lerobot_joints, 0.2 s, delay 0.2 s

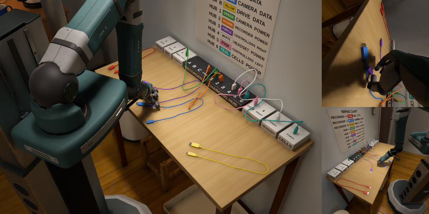R joints -88 63 127 -59 -49, 89 446 8, 46 32 -83, -57 82 0, 7, tips 17 30 106, 18 62 107, 6 43 73. Torso joints 699. Base. Camera 589 -403 897, -37 63 -68, 89 46 -5
{"j1.pos": -88.2, "j2.pos": 62.7, "j3.pos": 127.4, "j4.pos": -58.9, "j5.pos": -48.6, "grip.pos": 8, "thumb_x.pos": 17.2, "thumb_y.pos": 30.3, "thumb_z.pos": 105.7, "index_x.pos": 18.0, "index_y.pos": 61.8, "index_z.pos": 106.7, "middle_x.pos": 6.3, "middle_y.pos": 43.4, "middle_z.pos": 72.8, "t1.pos": 698.6, "forward.pos": 0.0, "left.pos": 0.0, "turn_left.pos": 0.0}

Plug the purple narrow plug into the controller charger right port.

{"j1.pos": -88.4, "j2.pos": 63.8, "j3.pos": 126.3, "j4.pos": -58.9, "j5.pos": -48.5, "grip.pos": 10, "thumb_x.pos": 17.2, "thumb_y.pos": 29.5, "thumb_z.pos": 106.5, "index_x.pos": 17.1, "index_y.pos": 64.4, "index_z.pos": 107.4, "middle_x.pos": 6.2, "middle_y.pos": 43.4, "middle_z.pos": 74.2, "t1.pos": 698.6, "forward.pos": 0.0, "left.pos": 0.0, "turn_left.pos": 0.0}
